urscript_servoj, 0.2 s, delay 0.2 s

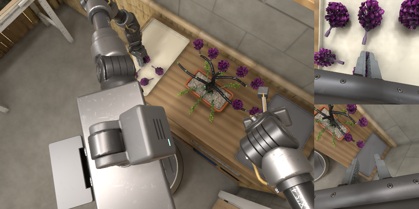R joints 133 10 -102 120 -60 1 114, 479 8 1293, 47 28 -84, 88 -6 48, 36. L joints -23 78 -37 86 -31 15 116, 166 555 772, 1 -39 -92, -54 78 -33, 6. Torso joints 859. Base. Camera 136 -67 1983, 4 28 -96, 96 -27 -4
servoj([2.3238, 0.1771, -1.7757, 2.0986, -1.0484, 0.0238, 1.9939]) # right
rq_move(172) # right
servoj([-0.4066, 1.3634, -0.6441, 1.4976, -0.5461, 0.2668, 2.0183]) # left
rq_move(240) # left
set_torso([0.859])
set_base([0.000, 0.000, 0.0000])

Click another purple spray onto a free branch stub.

servoj([2.3236, 0.1778, -1.7759, 2.0982, -1.0483, 0.0240, 1.9930]) # right
servoj([-0.6116, 1.5718, -0.6534, 1.7745, -0.1758, 0.1462, 2.1036]) # left
rq_move(254) # left
set_base([0.000, 0.000, 0.0003])
